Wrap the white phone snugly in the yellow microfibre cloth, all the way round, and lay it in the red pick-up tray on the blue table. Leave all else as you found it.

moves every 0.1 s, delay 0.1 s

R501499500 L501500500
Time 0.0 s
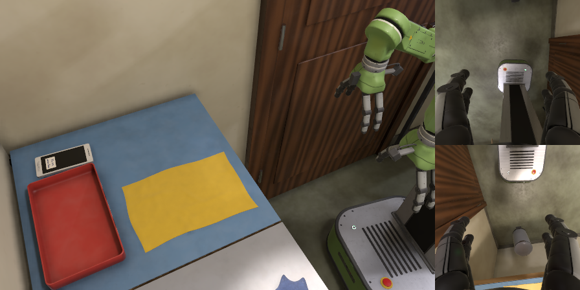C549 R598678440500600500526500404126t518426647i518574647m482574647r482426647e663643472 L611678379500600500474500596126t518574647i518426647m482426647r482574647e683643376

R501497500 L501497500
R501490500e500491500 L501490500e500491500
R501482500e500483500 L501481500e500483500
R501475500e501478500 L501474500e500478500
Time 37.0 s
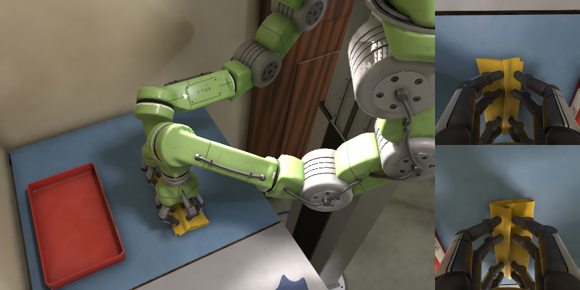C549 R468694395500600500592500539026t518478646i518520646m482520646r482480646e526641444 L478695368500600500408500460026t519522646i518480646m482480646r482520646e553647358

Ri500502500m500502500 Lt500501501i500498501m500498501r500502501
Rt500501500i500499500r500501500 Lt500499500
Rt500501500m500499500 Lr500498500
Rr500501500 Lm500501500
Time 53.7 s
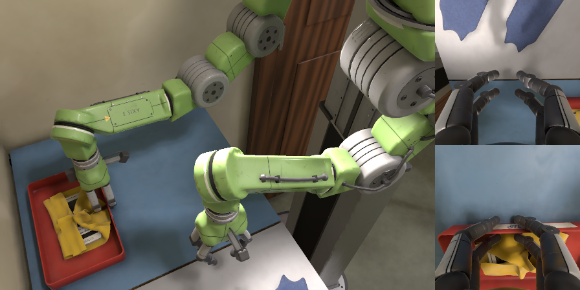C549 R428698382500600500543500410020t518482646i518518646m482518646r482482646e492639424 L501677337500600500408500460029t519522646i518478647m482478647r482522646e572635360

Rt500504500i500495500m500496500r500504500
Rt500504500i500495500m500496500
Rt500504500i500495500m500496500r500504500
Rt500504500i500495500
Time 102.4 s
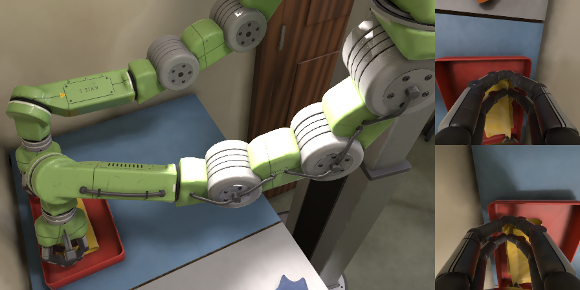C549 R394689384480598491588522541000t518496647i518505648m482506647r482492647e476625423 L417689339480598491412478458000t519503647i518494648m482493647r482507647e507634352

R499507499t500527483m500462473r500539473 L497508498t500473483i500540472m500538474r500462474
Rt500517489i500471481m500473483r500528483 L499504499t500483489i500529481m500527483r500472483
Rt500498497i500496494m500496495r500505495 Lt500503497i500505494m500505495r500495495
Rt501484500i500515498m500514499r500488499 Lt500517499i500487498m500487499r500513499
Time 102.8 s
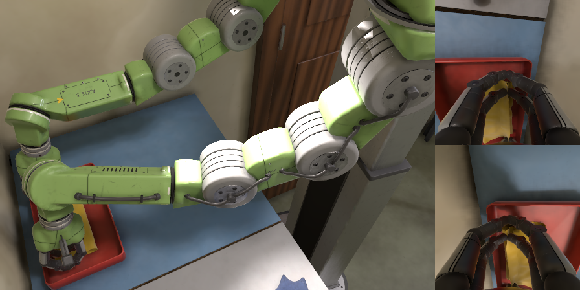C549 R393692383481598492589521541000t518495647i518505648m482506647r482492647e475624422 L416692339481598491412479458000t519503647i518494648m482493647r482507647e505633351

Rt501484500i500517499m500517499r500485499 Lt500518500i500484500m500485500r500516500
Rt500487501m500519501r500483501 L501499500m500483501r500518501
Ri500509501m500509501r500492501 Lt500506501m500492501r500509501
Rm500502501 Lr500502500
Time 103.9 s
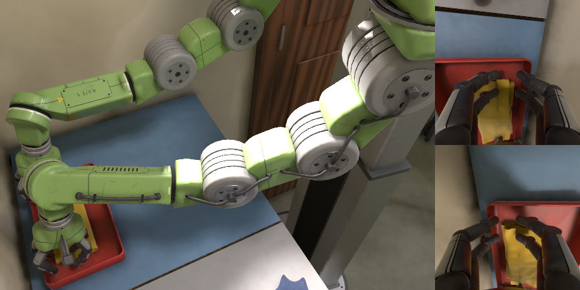C549 R393692383481598492589521541028t518478646i518522646m482522647r482478646e475624422 L416692339481598491412479458028t519522647i518478647m482478646r482522646e505633351

R504481504 L505481499501501499500
R507478508 L510477499502501497500
R512475514500499498500 L521474500502501495500
R517475519500500497500 L533475500503500493500
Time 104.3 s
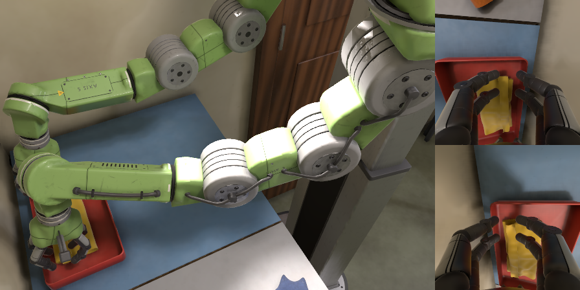C549 R394685385480598491588521541028t518478646i518522646m482522647r482478646e476625423 L418685338482598492411481459028t519522647i518478647m482478646r482522646e506632351

R518479521502500496500 L545481501503500494500
R518484521503500494500 L553486502502500495500
R518488521503500493500 L558490503502500495500
R518489522503500493500 L557491504502500494500
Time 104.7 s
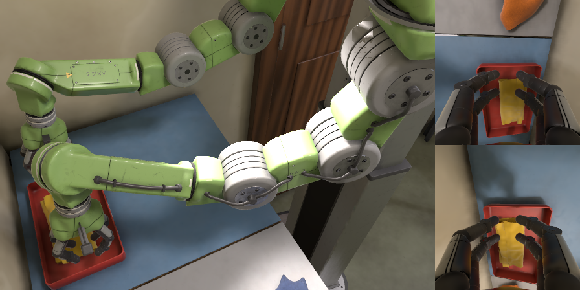C549 R401676393487599493589515542028t518478646i518522646m482522647r482478646e481626428 L437677339490599496410489458028t519522647i518478647m482478646r482522646e520635351

R519489523504500493500 L557492504502500494500
R518489523504500494500 L556492504502500494500
R518491521503500494500 L553492503502500495500
R516492519503500494500 L547493503502500495500
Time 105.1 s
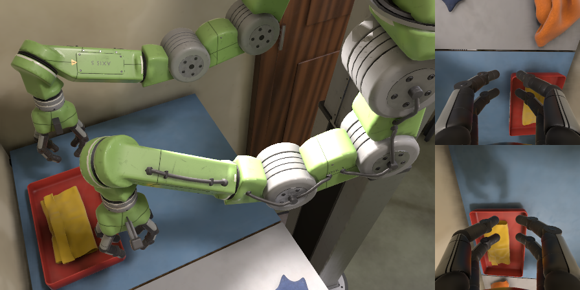C549 R409672402494600497590506543028t518478646i518522646m482522647r482478646e484625432 L460673340495600498409495458028t519522647i518478647m482478646r482522646e537635352

R512494514 L534495502
R507496509502500497500 L521497501501500497500
R503499504501500498500 L510499500
hold
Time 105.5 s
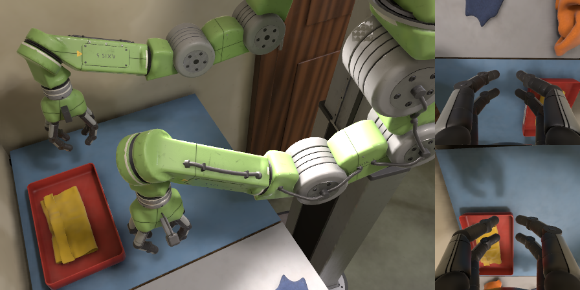C549 R413670407500600500590501543028t518478646i518522646m482522647r482478646e484623433 L473671340499600500409499458028t519522647i518478647m482478646r482522646e545634353

hold
hold
Le500490500
Re499501500 Le501491500
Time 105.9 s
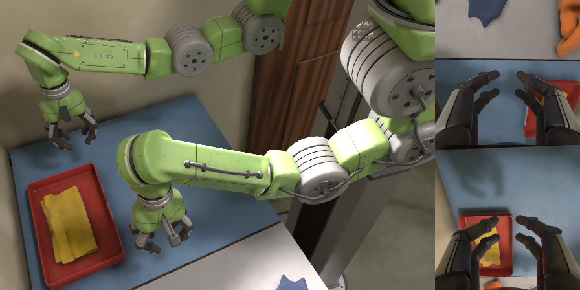C549 R413670407500600500590500543028t518478646i518522646m482522647r482478646e484623433 L473671340499600500409500458028t519522647i518478647m482478646r482522646e545633353

hold
hold
hold
hold
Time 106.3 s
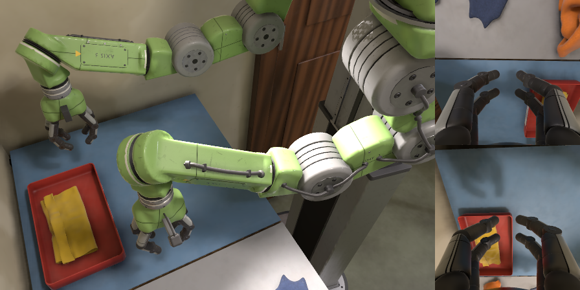C549 R413670407500600500590500543028t518478646i518522646m482522647r482478646e484624433 L473671340500600500409500458028t519522647i518478647m482478646r482522646e546631353

hold
hold
hold
hold
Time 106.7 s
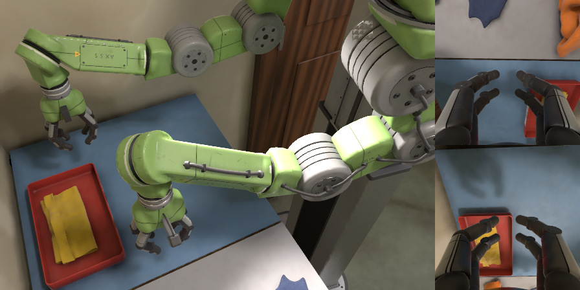C549 R413670407500600500590500543028t518478646i518522646m482522647r482478646e484624433 L473671340500600500409500458028t519522647i518478647m482478646r482522646e546631353

hold
hold
hold
hold
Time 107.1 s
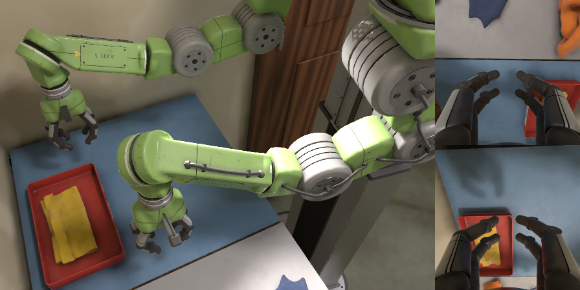C549 R413670407500600500590500543028t518478646i518522646m482522647r482478646e484624433 L473671340500600500409500458028t519522647i518478647m482478646r482522646e546631353

hold
hold
hold
hold
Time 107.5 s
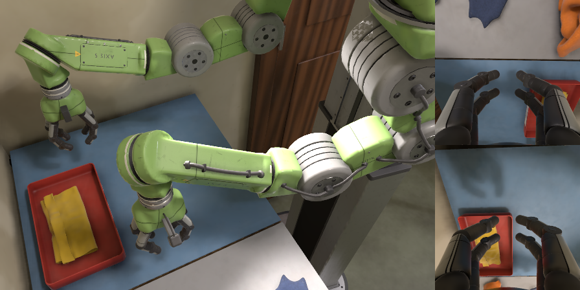C549 R413670407500600500590500543028t518478646i518522646m482522647r482478646e484624433 L473671340500600500409500458028t519522647i518478647m482478646r482522646e546631353

done
